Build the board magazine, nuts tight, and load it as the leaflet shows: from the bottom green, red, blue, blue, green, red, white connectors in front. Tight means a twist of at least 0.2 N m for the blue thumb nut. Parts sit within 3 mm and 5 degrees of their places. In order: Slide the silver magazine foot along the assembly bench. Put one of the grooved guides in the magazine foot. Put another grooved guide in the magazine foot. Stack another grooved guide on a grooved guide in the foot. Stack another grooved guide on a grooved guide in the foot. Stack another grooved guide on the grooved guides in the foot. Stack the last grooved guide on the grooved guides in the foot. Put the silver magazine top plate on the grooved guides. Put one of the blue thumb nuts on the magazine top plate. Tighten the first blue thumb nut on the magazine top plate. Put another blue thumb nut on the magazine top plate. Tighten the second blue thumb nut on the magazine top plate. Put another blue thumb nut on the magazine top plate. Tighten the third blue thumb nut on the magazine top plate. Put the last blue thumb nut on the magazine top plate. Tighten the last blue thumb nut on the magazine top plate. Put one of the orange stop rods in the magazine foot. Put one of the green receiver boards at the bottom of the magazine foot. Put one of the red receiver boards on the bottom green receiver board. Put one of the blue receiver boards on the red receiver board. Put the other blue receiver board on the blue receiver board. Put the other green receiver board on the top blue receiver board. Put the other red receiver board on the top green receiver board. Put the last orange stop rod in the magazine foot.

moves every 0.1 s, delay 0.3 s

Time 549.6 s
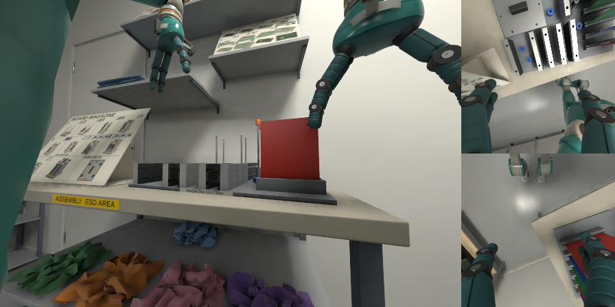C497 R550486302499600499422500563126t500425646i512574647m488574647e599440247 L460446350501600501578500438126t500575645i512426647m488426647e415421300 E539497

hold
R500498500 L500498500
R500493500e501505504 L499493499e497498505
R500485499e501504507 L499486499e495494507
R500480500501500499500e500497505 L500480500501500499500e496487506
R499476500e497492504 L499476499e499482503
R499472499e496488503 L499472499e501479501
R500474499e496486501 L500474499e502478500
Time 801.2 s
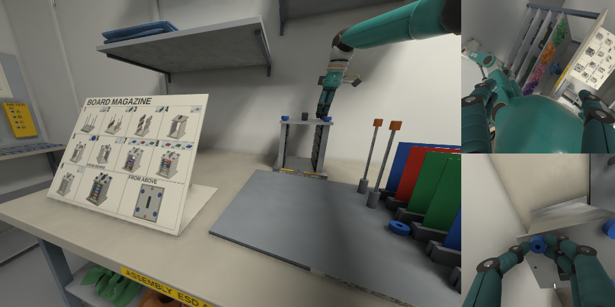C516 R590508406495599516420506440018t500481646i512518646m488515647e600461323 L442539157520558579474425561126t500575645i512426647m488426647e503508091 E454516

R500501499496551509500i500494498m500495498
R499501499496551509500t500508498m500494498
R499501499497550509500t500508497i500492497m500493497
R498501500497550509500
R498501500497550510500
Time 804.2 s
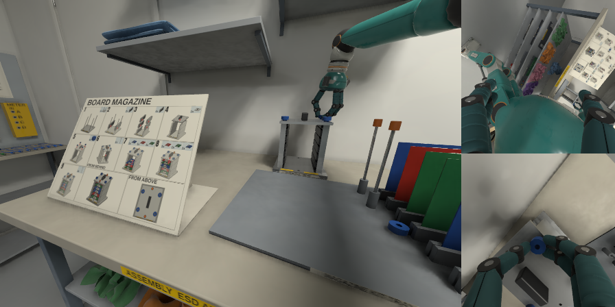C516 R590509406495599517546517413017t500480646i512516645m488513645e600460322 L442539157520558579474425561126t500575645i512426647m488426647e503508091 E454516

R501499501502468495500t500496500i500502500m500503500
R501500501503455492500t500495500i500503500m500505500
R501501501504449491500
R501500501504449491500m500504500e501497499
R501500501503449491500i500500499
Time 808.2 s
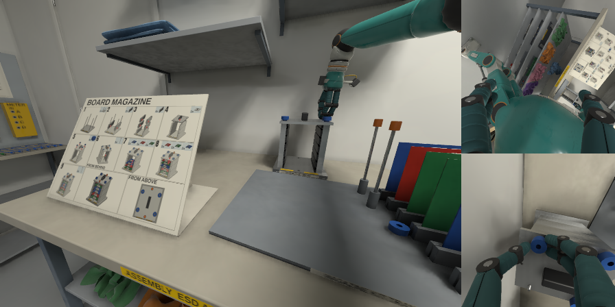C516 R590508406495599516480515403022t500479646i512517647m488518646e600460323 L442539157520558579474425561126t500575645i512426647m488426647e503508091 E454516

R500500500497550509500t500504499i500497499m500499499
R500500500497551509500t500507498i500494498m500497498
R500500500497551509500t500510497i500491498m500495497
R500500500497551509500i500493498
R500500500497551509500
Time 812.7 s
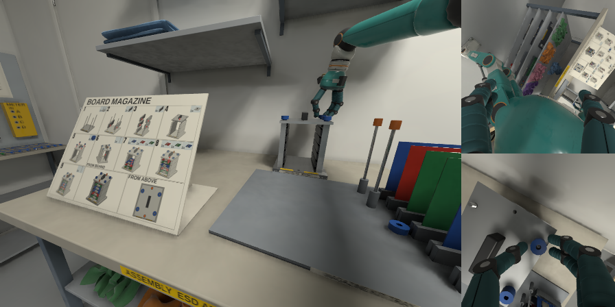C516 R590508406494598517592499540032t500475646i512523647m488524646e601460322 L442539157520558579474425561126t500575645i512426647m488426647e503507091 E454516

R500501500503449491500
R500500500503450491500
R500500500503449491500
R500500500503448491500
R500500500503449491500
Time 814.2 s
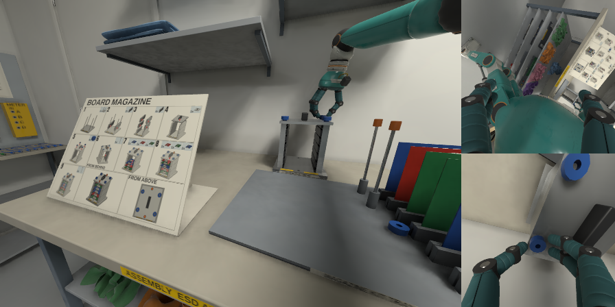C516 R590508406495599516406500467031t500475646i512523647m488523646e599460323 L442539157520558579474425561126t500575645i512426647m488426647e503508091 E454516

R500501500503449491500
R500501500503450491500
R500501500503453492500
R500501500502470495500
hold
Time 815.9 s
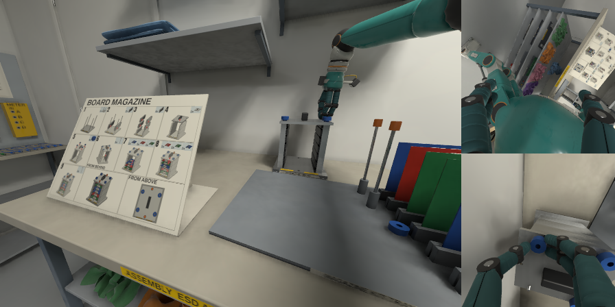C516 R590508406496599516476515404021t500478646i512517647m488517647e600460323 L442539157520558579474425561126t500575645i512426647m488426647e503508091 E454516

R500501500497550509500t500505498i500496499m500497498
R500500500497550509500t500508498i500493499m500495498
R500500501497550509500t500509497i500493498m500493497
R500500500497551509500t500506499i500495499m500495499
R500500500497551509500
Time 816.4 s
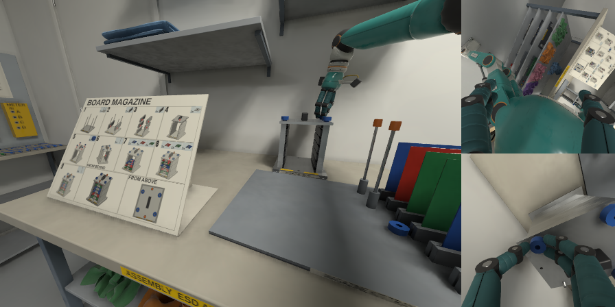C516 R590509406495599516415504447018t500480645i512516646m488515646e600461323 L442539157520558579474425561126t500575645i512426647m488426647e503508091 E454516

R500500500497551509500
R499500500497550509500i500494498m500494498e500497499
R499500500497551509500
R500500500497550509500
R500501501497551510500t500505498
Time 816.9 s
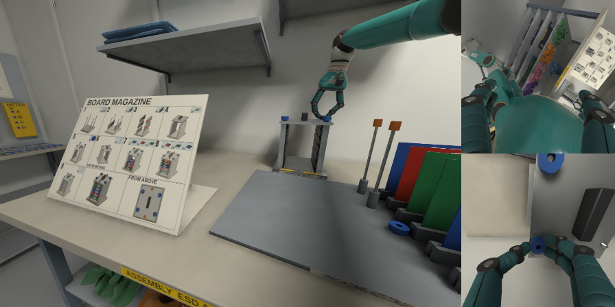C516 R591508406494599516409488540017t500481645i512516647m488515647e600460323 L442539157520558579474425561126t500575645i512426647m488426647e503508091 E454516

R500501501497551510500t500506498i500493497m500493497
R500501500497550509500
R500500501497550509500i500492497m500493497
R500500501497551509500
R499501500498551509500
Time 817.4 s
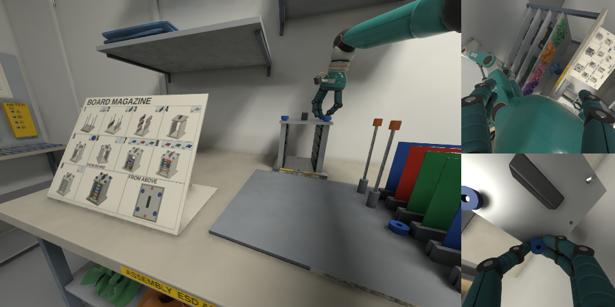C516 R591508406493599516485483597017t500481645i512515647m488515647e600460323 L442539157520558579474425561126t500575645i512426647m488426647e503507091 E454516

R499501500498550508500t500507498
R500501500497550509500
R500501501497551509500
R500501501497552509500
R499501500497551509500
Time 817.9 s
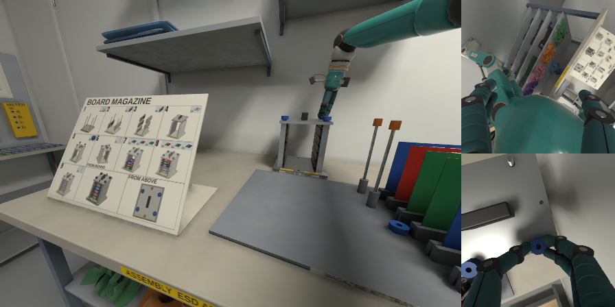C516 R591508406494598517573493568016t500481645i512515647m488514646e601459322 L442539157520558579474425561126t500575645i512426647m488426647e503507091 E454516

R499501500497550509500m500495499e500497499
R499501500497550509500
R499501501497551509500
R499501501497551509500
R499501501498551510500
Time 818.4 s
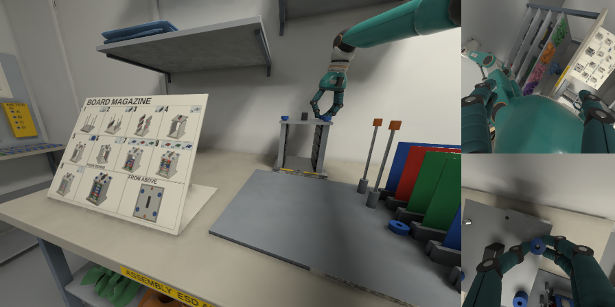C516 R591509406495598517597509477017t500480646i512514646m488514645e601459322 L442539157520558579474425561126t500575645i512426647m488426647e503508091 E454516

R499501501498548509500
R499501501499530505500
R499501501500510502500t500509497i500495499m500497500
hold
hold
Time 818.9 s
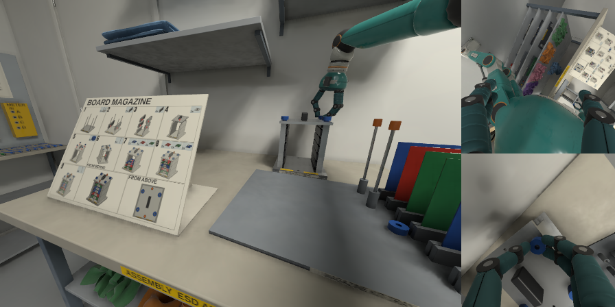C516 R591509406496598517546517413017t500479646i512513645m488514646e600459322 L442539157520558579474425561126t500575645i512426647m488426647e503508091 E454516

R499500502500497500500t500507498i500497499
R499500502501493499500t500502500i500499500m500499500
R499500501501488498500t500499500i500501500m500501500
R500499501501481497500t500497500i500501500m500502500
R500499502502468495500t500496500i500503500m500503500
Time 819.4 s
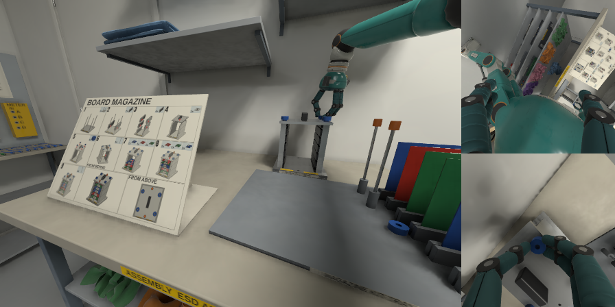C516 R590508406496598517548517414017t500480646i512515646m488514646e600459322 L442539157520558579474425561126t500575645i512426647m488426647e503508091 E454516

R500500501503457493500t500495500i500504500m500506500
R501500501504453492500t500498500i500506500m500508500
R501500501504451491500i500506500m500508500
R500500500503451491500i500504500
R500499500503452492500m500502500e499496501
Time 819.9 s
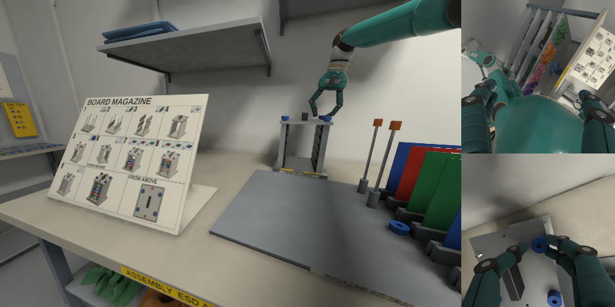C516 R590508406495598518591512461028t500475646i512520646m488520646e601459322 L442539157520558579474425561126t500575645i512426647m488426647e503508091 E454516

R501499500503452492500
R501499500503451491500m500499500
R500501500503452491500
R500500500503451492500
R500499500503452492500
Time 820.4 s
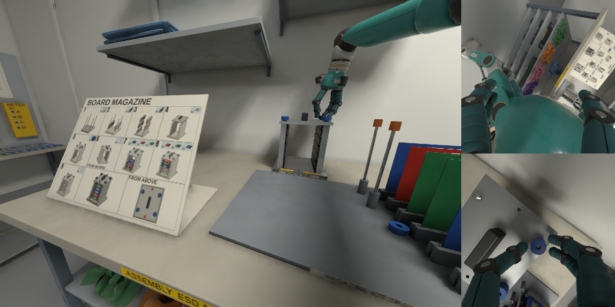C516 R590508406494598517586496551032t500475646i512524646m488524646e601459322 L442539157520558579474425561126t500575645i512426647m488426647e503508091 E454516

R500500500503452491500
R500500500503451491500
R500500500503451491500
R500501500503452491500
R500501500503452491500
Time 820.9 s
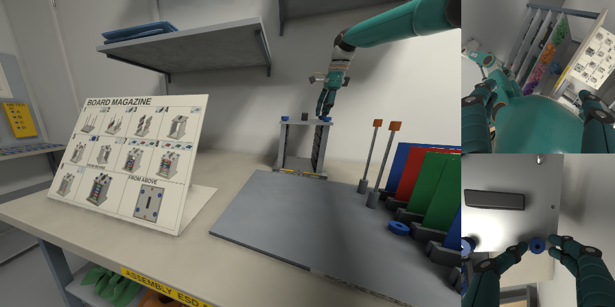C516 R590508406493598517500483599031t500475646i512524646m488524646e600460323 L442539157520558579474425561126t500575645i512426647m488426647e503508091 E454516

R500501500502452492500
R500501500502455492500
R500501500502472495500
R500500500501490498500
hold
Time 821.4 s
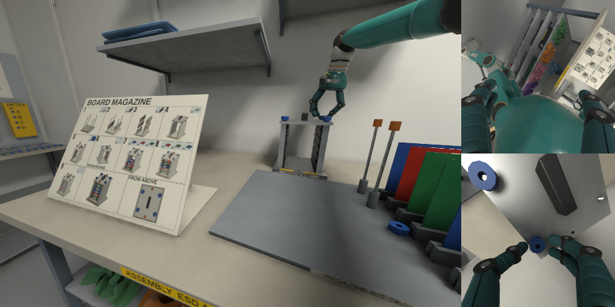C516 R590508406494599515427485566031t500475646i512524646m488524646e599461323 L442539157520558579474425561126t500575645i512426647m488426647e503508091 E454516

hold
R500500500500501500500t500505499i500496500m500496500
R500500500500503501500t500506499
R501500499499505501500i500496500m500496500
R500500499499507501500t500501500i500496500m500496500
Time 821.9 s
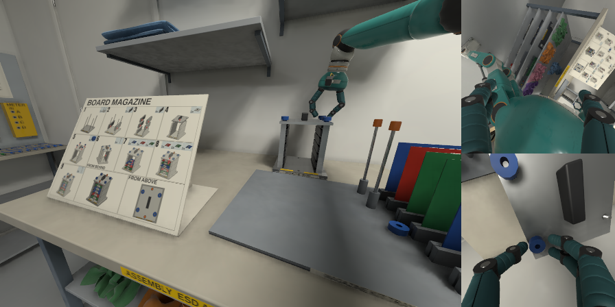C516 R590508406494599516421486560030t500476646i512523646m488523646e599461323 L442539157520558579474425561126t500575645i512426647m488426647e503508091 E454516

R499500500499511502500t500499500i500496500m500496500
R500500501499517503500i500496500m500496500
R500501500499531505500i500496500m500496500
R500501500498543507500i500496500m500496500
R500500500497548509500i500501500m500496500
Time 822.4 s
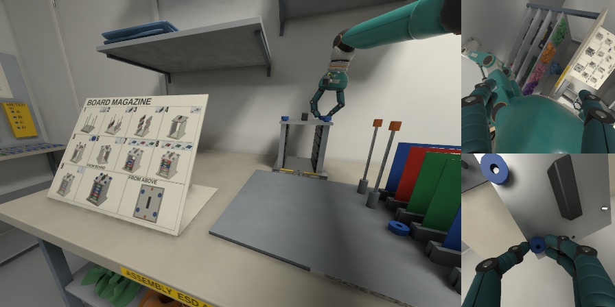C516 R591508406494599515435484574022t500478646i512517646m488517646e599461323 L442539157520558579474425561126t500575645i512426647m488426647e503508091 E454516

R500500500497548509500t500503499i500499499m500498499
R501500500497548508500t500506498i500497499m500496498
R500500500497549509500t500509497i500494498m500494497
R500500500497549509500t500507498i500495499m500495498e501496497
R500500500497549508500t500505499i500497499m500496499
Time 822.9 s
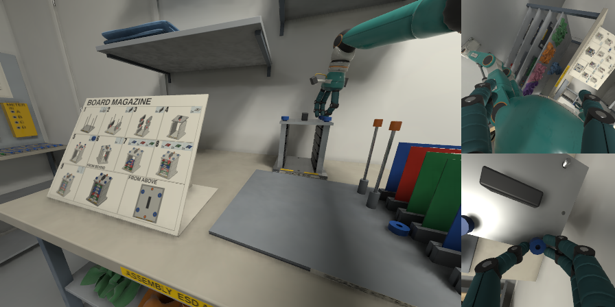C516 R590509406494598516518485597019t500479645i512515646m488516647e600461323 L442539157520558579474425561126t500575645i512426647m488426647e503508091 E454516

R500500499497548508500i500497499
R500500499497548509500
R500501500497549509500t500506498i500496499
R500501500497549509500t500507497m500495498
R500501499497549508500t500508497i500495498m500493498
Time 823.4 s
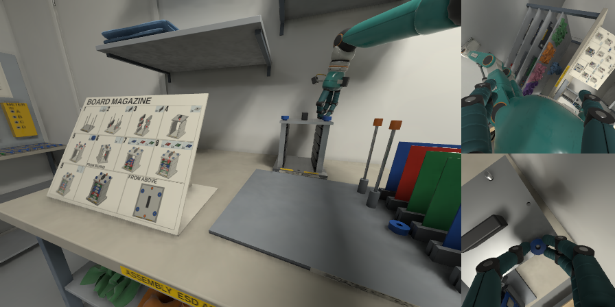C516 R591508406494598517590498544018t500480645i512515646m488515646e601459322 L442539157520558579474425561126t500575645i512426647m488426647e503507091 E454516

R500501499497549508500
R500501500497549509500t500505499i500497499
R499501500497547509500t500506498
R500500500500500500500t500507498m500490497
Rt500508497i500501500m500489496
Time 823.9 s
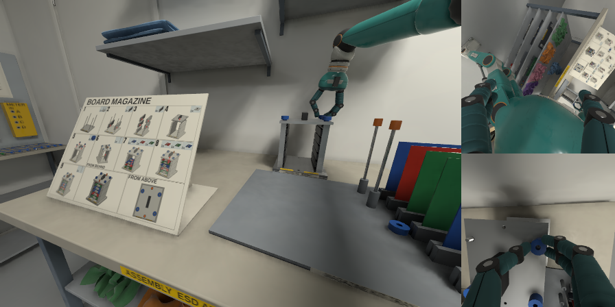C516 R591509406495598518588513454018t500480645i512512645m488518647e601459322 L442539157520558579474425561126t500575645i512426647m488426647e503507091 E454516

Rm500488495
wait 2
R499500499500499500500i500498500m500490497
R499499499500497500500t500503499i500499500m500495499
R499498499500493499500t500499500i500501500m500501500
R498498498501488498500t500498500i500502500m500502500
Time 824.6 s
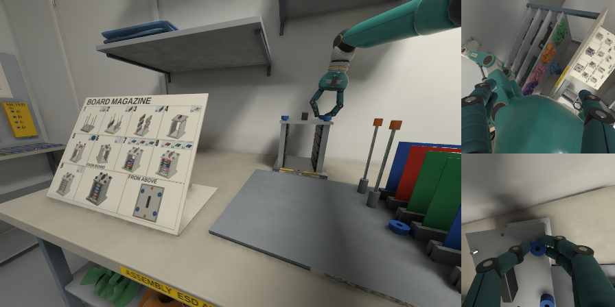C516 R591509407495598518588513454018t500480645i512513645m488518647e601459322 L442539157520558579474425561126t500575645i512426647m488426647e503507091 E454516

R498499498501482497500t500497500i500503500m500504500
R499499499502468494500t500496500i500503500m500504500
R499499500502459492500t500498500i500502499m500504500
R500499500502472494500i500501499
R500500500501490498500
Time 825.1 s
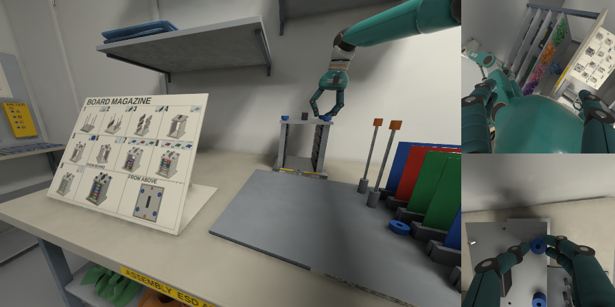C516 R590508406495598518597509477023t500478645i512516646m488520647e601459322 L442539157520558579474425561126t500575645i512426647m488426647e503507091 E454516

hold
Ri500503501m500501500
Rt500503500i500499501m500494499
R500502500t500504500i500498501m500493499
R500504500
Rt500504501i500496501m500495500
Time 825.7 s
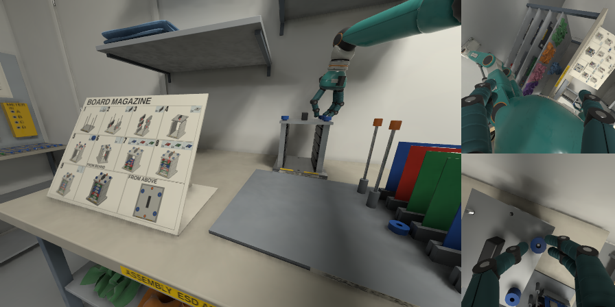C516 R590508406495598518599503510028t500476645i512519646m488523647e601458321 L442539157520558579474425561126t500575645i512426647m488426647e503507091 E454516

Rt500504500i500501500m500495500
Rt500499500m500495500
Rt500506498i500495498m500496498
Rt500516493i500485495m500488495
Rt500519492m500487494
Rt500519492i500485495m500486494
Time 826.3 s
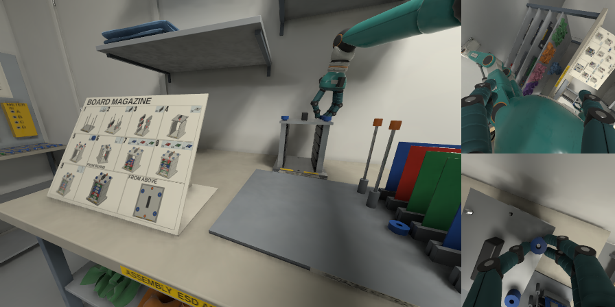C516 R590509406495598518599503510019t500480645i512517646m488516647e602459321 L442539157520558579474425561126t500575645i512426647m488426647e503507091 E454516

Rt500520491i500485494m500486494
R500500500500501500500t500524489i500481493m500482493
R500500500500508500500t500526487i500479491m500480491
R499500500500515500500t500527486i500478490
R499500501500518500500m500479490
R500500501500518501500
R500500501500519501500
R500500501500518500500
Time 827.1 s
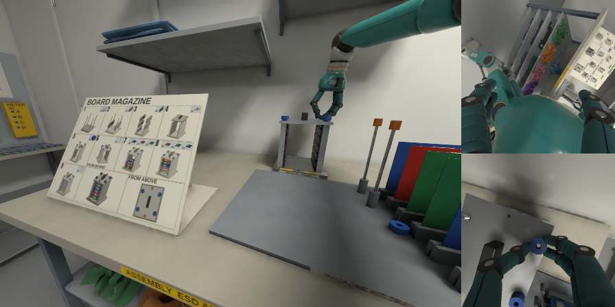C516 R590509406499598519600502492016t500482645i512516646m488515646e602459321 L442539157520558579474425561126t500575645i512426647m488426647e503507091 E454516

R500500500500514500500
R500500500500509501500
R500500500500507501500
R500500500500507500500
R500500500500507500500
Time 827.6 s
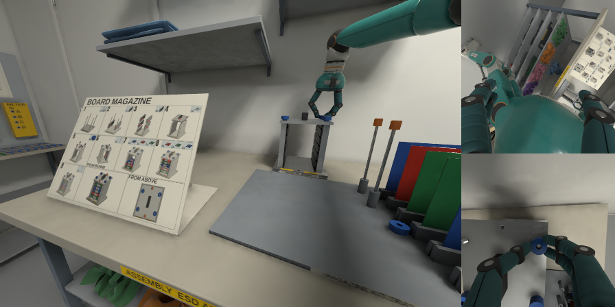C516 R590509406504598518594503466017t500482645i512515646m488517646e601459322 L442539157520558579474425561126t500575645i512426647m488426647e503507091 E454516

R500500499500507501500i500480491m500476489
R500500499500508501500
R500500499500507501500
R499500499500507501500
R499500499500507501500i500482492m500474488
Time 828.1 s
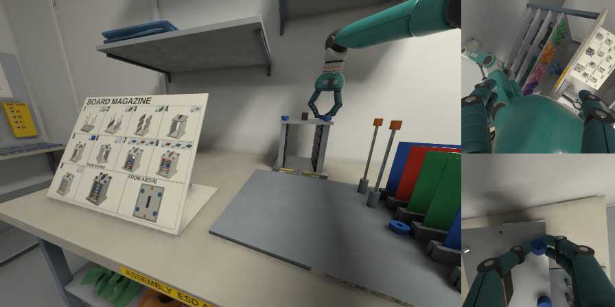C516 R590509406506598518590502457016t500482645i512514646m488517647e600460322 L442539157520558579474425561126t500575645i512426647m488426647e503507091 E454516

R499500498500507501500
R499500498500508501500
R498500498500512501500
R498500498500516501500i500485493
R498500498500514501500m500472487
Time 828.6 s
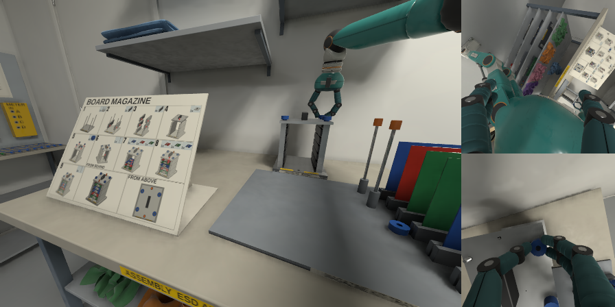C516 R590509406508598517584503446016t500482645i512512645m488518647e599460323 L442539157520558579474425561126t500575645i512426647m488426647e503507091 E454516

R500499499500495500500
Rt500526487i500487494m500470486
hold
hold
hold
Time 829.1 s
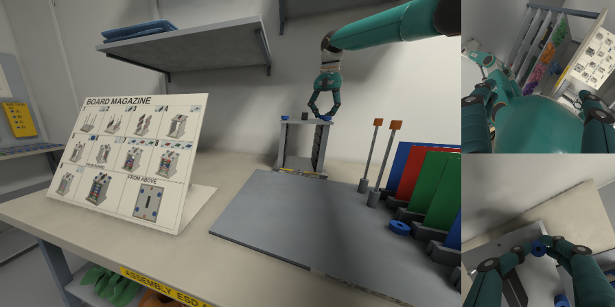C516 R591509407510598516580502440016t500482644i512512645m488519647e598461324 L442539157520558579474425562126t500575645i512426647m488426647e503507091 E454516

Rt500522490i500488495m500475489
R499498498t500510496i500495498m500489496
Rt500499500i500501500m500501500
R500497498t500498500i500502500m500502500
Rt500497500i500503500m500504500
Rt500497500i500503500m500505500
Rt500494500i500510500m500505500
